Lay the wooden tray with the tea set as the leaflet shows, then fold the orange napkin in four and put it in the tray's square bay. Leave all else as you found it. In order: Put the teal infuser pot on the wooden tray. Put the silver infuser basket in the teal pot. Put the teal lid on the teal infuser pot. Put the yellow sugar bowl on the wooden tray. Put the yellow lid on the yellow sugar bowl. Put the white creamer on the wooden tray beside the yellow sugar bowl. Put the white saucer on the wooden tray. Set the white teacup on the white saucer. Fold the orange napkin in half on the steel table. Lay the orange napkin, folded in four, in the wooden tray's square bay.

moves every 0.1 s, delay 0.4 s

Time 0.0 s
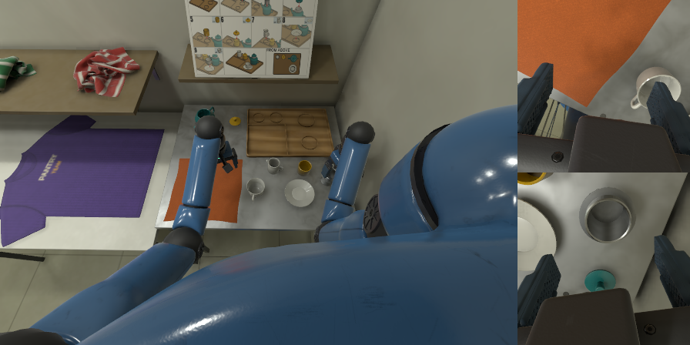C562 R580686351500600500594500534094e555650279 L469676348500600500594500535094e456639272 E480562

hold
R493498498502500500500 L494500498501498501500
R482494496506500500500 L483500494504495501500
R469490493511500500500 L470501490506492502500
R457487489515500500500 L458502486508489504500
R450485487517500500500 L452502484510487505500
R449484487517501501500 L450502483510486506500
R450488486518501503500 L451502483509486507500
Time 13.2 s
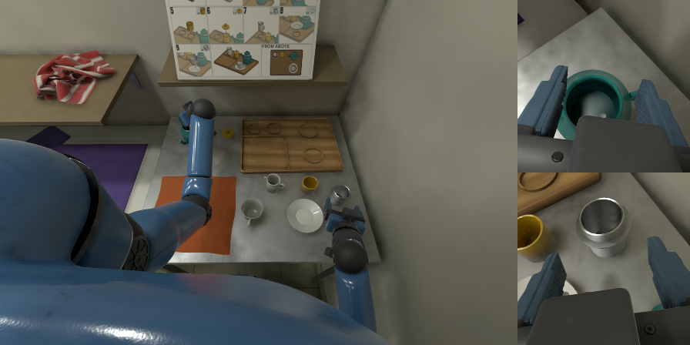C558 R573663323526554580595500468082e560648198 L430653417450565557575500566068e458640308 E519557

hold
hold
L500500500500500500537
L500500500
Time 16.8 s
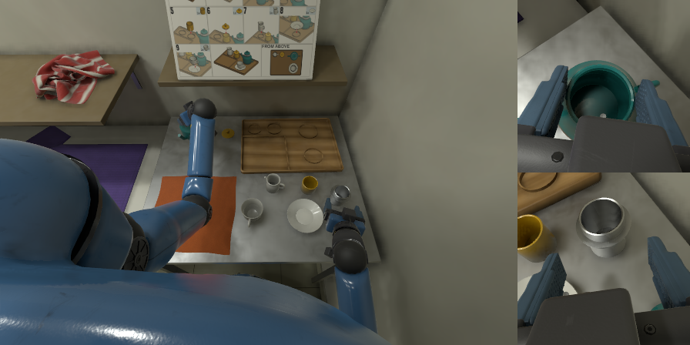C558 R573663323526554580595500468082e560648198 L431653417450566557575500566068e458640308 E519557

hold
L501498499
hold
hold
L500498499
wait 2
L512497497500503500500
L525495494500506500500
L538494491500508500500
L548493489501511500500
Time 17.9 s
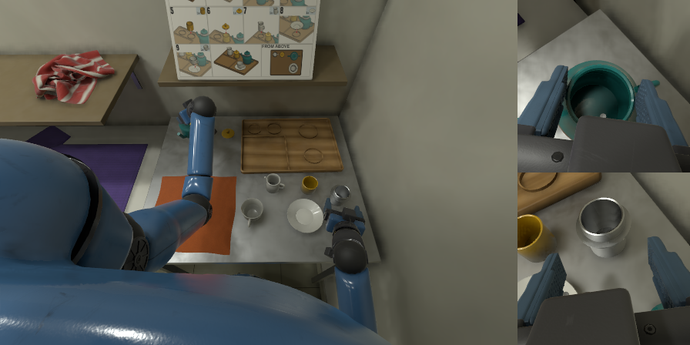C558 R573663323526554580595500468082e560648198 L431651417450565557575500566068e458640308 E519557

L553492489501512501500
L553492490500512501500
L554493492500513500500
L554494494500514500500
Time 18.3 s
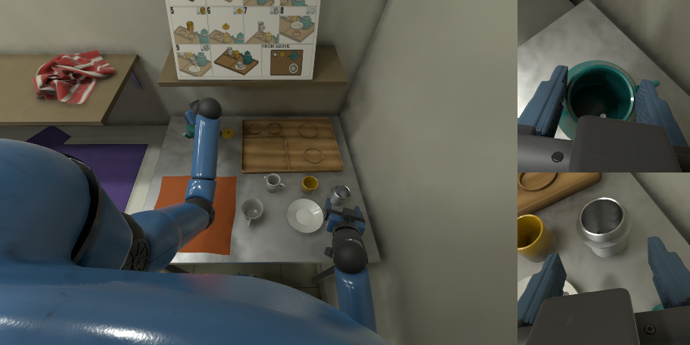C558 R573663323527554580595500468082e560648198 L441650414455566560580500560068e461642305 E519557

L554496497500514500500
L555496499500513500500
L556497502500513500500
L555498505501514500500
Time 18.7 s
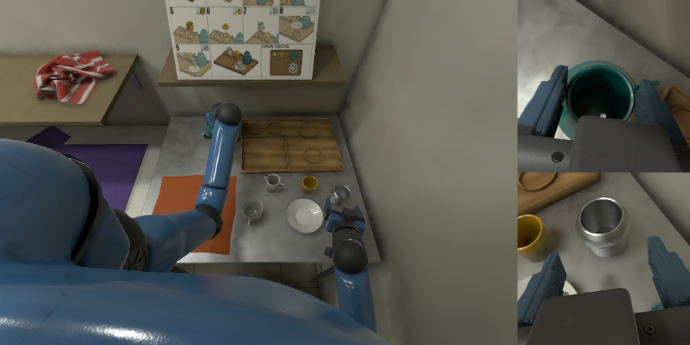C558 R573663323527554580595500468082e560648198 L464647410466565568590500544068e466644300 E519557

L554499507501515499500
L554500509500515499500
L553501511500514500500
L553502513500514500500
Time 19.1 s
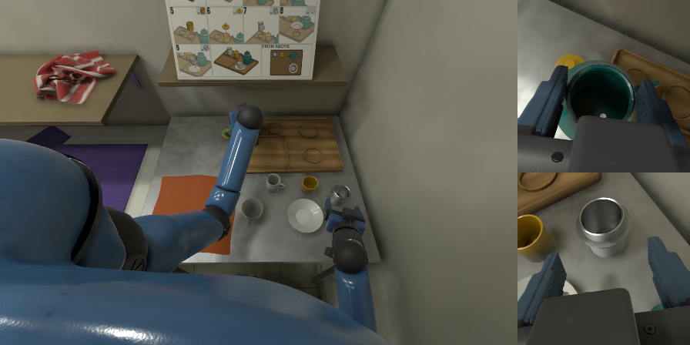C558 R573663323527554580595500468082e560648198 L489646410481565573597501525068e473643300 E519557

L554502514500514500500
L553501514500514500500
L553501513500515500500
L552501513500515500500
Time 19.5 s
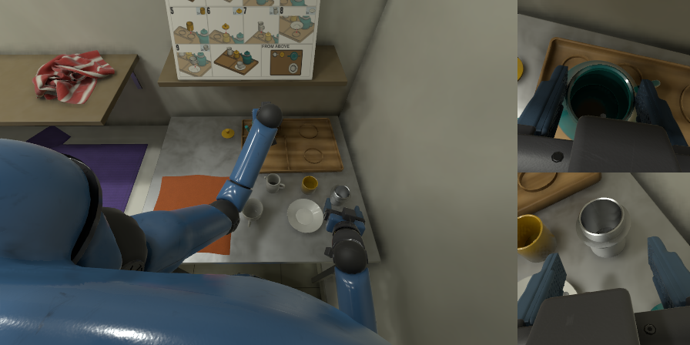C558 R573663323527554580595500468082e560648198 L512647414497565576600500504068e479639304 E519557

L551502513500514500500
L549503512500513500500
L543506510501512500500
L535509508500510499500
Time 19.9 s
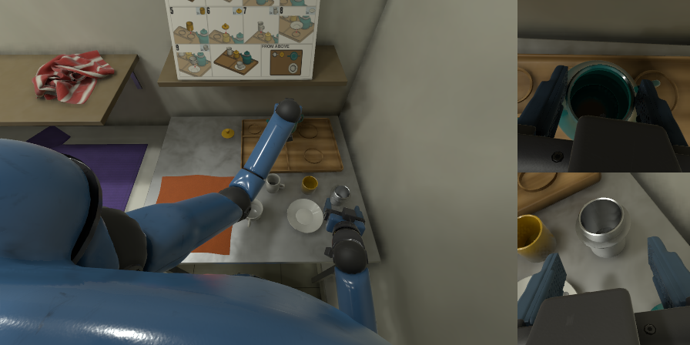C558 R573663323527554580595500468082e559648198 L536649420514565575598500482068e487632311 E519557

L520512505500506499500
L507513502
L500513500
L499509500500500500518
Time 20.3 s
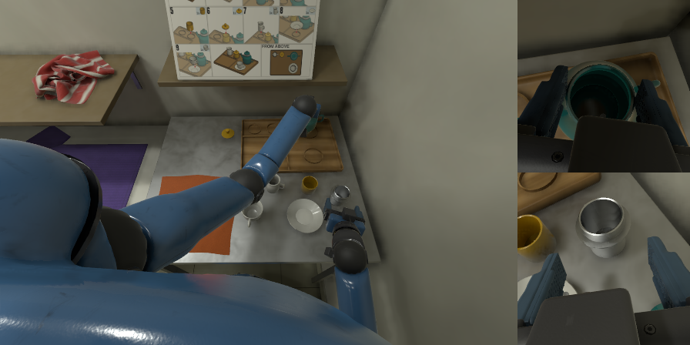C558 R573663323527554580595500468082e559648198 L557651426528565571593501463068e496621318 E519557

L499504500
hold
hold
hold
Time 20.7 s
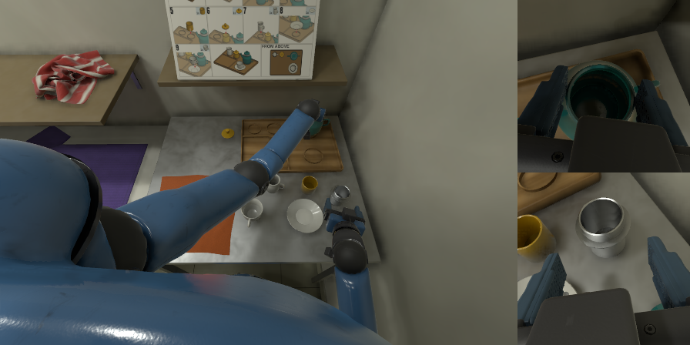C558 R573663323526554580595500468082e559648198 L563658427532565569591500458068e498617321 E519557

L499501499
hold
hold
hold
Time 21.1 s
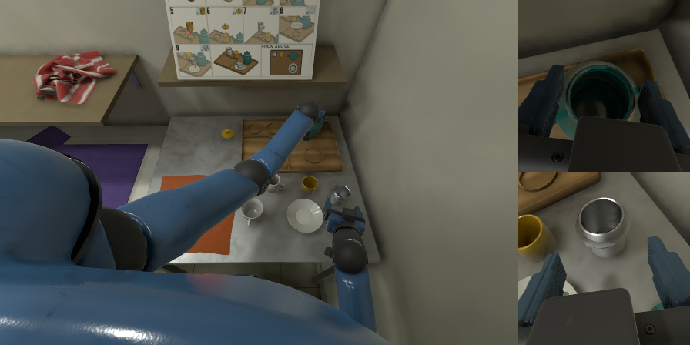C558 R573663323526554580595500468082e559648198 L563658427532565569591500458082e498617321 E519557

hold
L496493493500501500500
L490487485499503500500
L481490476499508501500
L474497468499512501500
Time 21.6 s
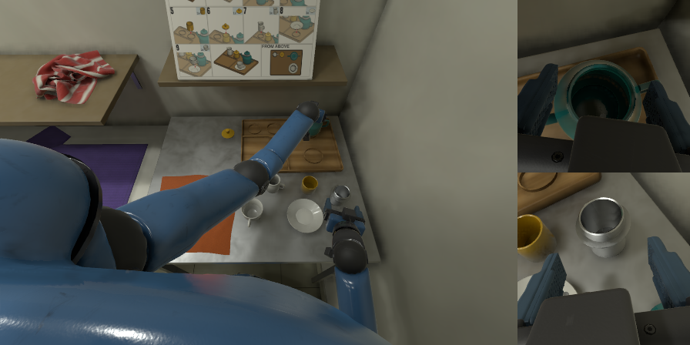C558 R573663323526554580595500468082e559648198 L563659427532565569591500458086e498617321 E519557

L468504462499515501500
L466507460498517501500
L466509460498518501500
L467509460498518501500
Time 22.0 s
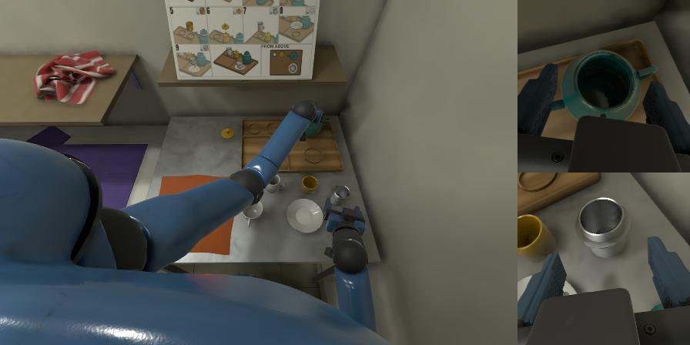C558 R573663323526554580595500468082e559648198 L559655421536566566588500453086e493625316 E519557

L466509460498517502500
L467508461499516502500
L473506468499514501500
L480505477499510501500
